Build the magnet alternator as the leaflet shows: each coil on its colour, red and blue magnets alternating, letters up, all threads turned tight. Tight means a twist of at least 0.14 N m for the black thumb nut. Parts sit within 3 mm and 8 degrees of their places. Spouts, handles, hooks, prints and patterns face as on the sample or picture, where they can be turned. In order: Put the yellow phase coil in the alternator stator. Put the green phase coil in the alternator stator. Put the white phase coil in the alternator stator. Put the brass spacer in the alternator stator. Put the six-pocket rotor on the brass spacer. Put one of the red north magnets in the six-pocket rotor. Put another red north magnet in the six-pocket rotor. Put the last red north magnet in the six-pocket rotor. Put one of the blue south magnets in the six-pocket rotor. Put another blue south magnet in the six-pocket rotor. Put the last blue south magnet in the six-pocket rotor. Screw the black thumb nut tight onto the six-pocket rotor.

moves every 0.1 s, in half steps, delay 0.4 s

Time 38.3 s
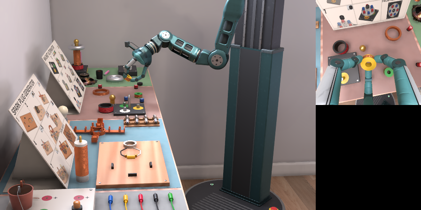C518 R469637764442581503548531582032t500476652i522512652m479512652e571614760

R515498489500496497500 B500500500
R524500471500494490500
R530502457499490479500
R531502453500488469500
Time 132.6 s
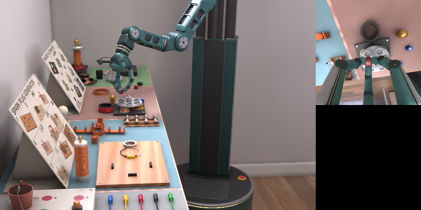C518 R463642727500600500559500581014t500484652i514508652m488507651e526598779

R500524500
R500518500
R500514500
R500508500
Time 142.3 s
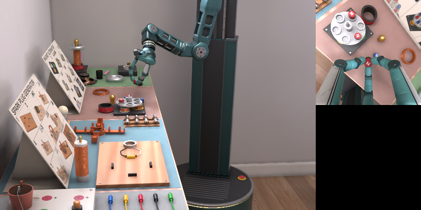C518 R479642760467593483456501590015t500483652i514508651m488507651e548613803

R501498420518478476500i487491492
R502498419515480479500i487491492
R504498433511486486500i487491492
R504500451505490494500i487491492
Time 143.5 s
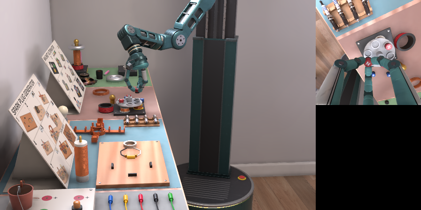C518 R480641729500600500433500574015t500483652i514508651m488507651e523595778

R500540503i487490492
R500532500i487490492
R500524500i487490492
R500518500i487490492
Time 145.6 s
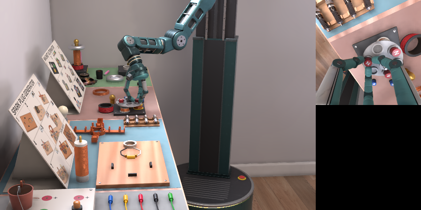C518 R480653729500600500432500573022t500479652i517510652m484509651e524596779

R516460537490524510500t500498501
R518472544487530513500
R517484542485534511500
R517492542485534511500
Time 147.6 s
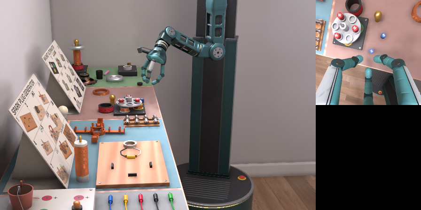C518 R493642766469593482522526594032t500476653i521512652m479512652e574616811

R493504496503504497500
R485510493504510493500
R478514489504518485500
R475516487507524479500
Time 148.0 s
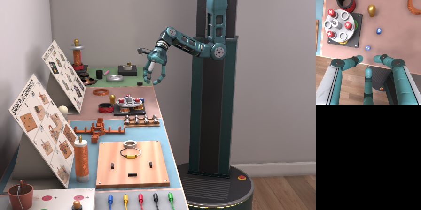C518 R494643768470594483525525594032t500476653i521512652m479512652e575616811

R472518487506528477500
R475522487506530477500
R478524489506530477500
R481528492508530478500
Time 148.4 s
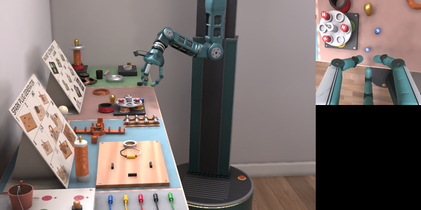C518 R490646766478597490538519591032t500476653i521512652m479512652e568616809

R487542494507524482500
R493556496504518485500
R498556499
R500544500
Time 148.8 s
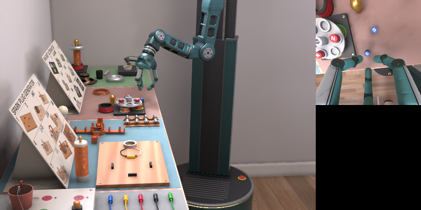C518 R485651764494600498559506580032t500476653i521512652m479512652e557615805

R502526501
hold
hold
hold
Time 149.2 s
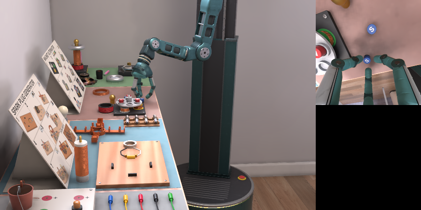C518 R485662764500600500566500575032t500476653i521512652m479512652e556615804

Rt500506499i496498500m505497500
Ri491495500m509495500
Rt500505500
Rt500504500i496498500m505497500
Rt500501500m501499499
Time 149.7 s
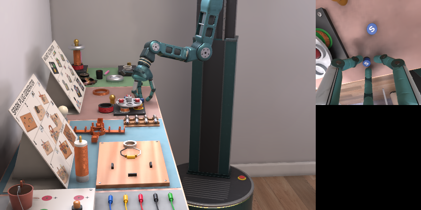C518 R485663764500600500565500576030t500477653i520512652m479512652e556615804

Rt500505498i495497497m507496496
Rt500509495i488493493m513493492
Rt500512494i484491491m516491491
Rt500512494i486492492
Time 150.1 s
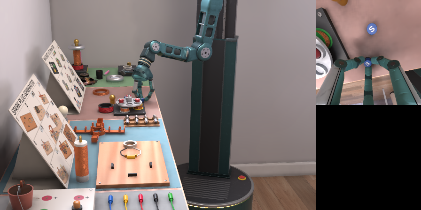C518 R485663764500600500565500576018t500481653i514508652m485508653e556615804

Rt500507497i491495496m510494495
R498500499
hold
Ri491495495
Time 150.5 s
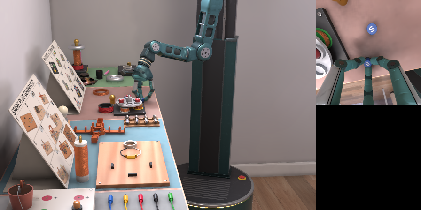C518 R485663764500600500565500576015t500483652i512507651m487508652e556615804

R500490500
R500472500500502500500
R501454498499500502500
R501440496498498506500
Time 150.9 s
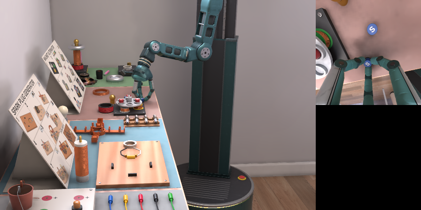C518 R485663764500600500565500576015t500482652i513507652m486508652e556615804

R500436487494492513500
R496438473489484520500
R493448458490476518500
R487460440497472510500t500509496i491494495m511493494
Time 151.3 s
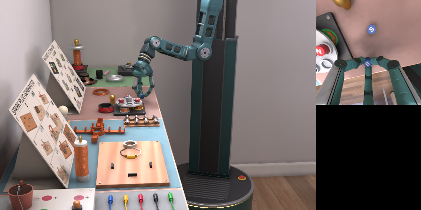C518 R485655763498600499565502576015t500482652i513507652m486508652e556615803

R483474429505472497500t500510495i489493494m512492493
R482484428510474485500t500508496i492495495m510493495
R484492440512478482500i491494495m511493494
R488496451510484485500t500510495i489493493m512492493
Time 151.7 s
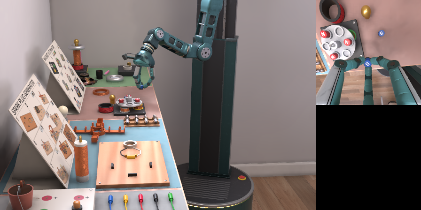C518 R483644755487599492552513584015t500482652i513507652m486508652e554614802

R494496466505490491500t500509496i491494495m511493494
Rt500508497i492494496m510493495
R501498498500500500500m510493495
Rt500508496
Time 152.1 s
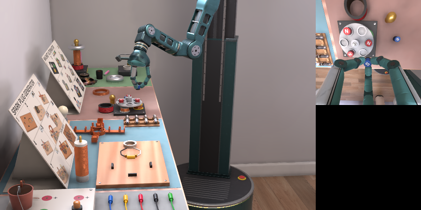C518 R480642742499600499539501592015t500482652i513507651m486508652e540609791

hold
R498508499
R498520499500498500500
R498532499
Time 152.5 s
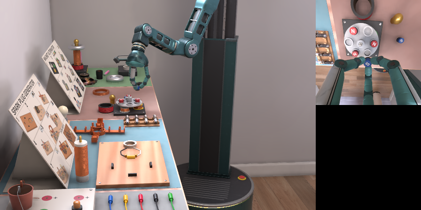C518 R480641740500600500537500593015t500482652i513507652m486508652e538608790

R498540499500498500500
R500538500499498502500
R500528500i492494495m510493494
R499520502i492494495m510493494
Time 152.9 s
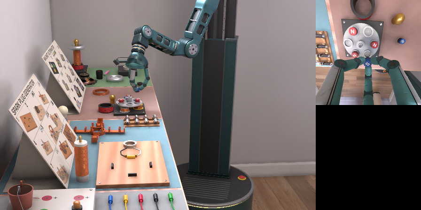C518 R480645740500600500536500593015t500482652i513507652m486508652e539608790

R500518500i492494495m510493494
R500514500i492494495m509493494
R503508500i492494496m509493495
Ri492494496m509493495
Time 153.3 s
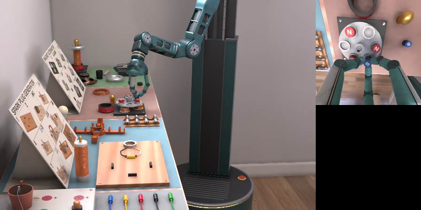C518 R480652740500600500535500594015t500482652i513507652m486508652e540609791

Ri492494496m509493495
Rt500509496i490493495m511492494
Rt500511495i489492493m513491493
Rt500512494i487491492m514490491
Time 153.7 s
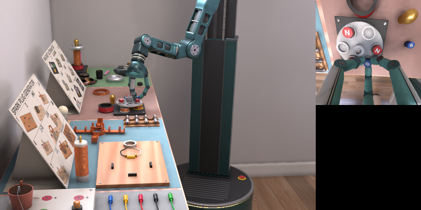C518 R480653740499600500536501593015t500482651i513507651m486508652e541609791

Ri487491492m514490491
Rt500510495i490493494m511492493
Rt500504499i496497498m504497498
R501500498501498498500t500499500i501500500m499500500
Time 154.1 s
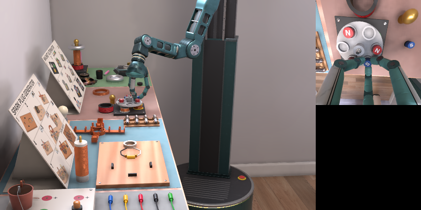C518 R480653740499600500535501593015t500482651i512507651m487508652e541609791

Rt500499500i501501500m499501500
Rt500498500i502501500m498501500
Rt500498500i502501500m498501500
Rt500497500i502501500m498501500
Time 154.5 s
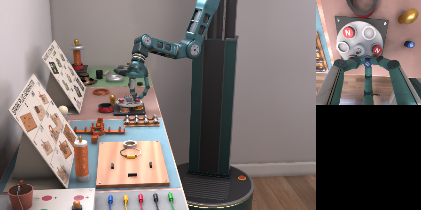C518 R480653740500600500535500594016t500482652i513508652m486508652e540609791

Ri502501500m498501500
Rt500499500i503502500m497502500
R499494502i503502500
R499476502
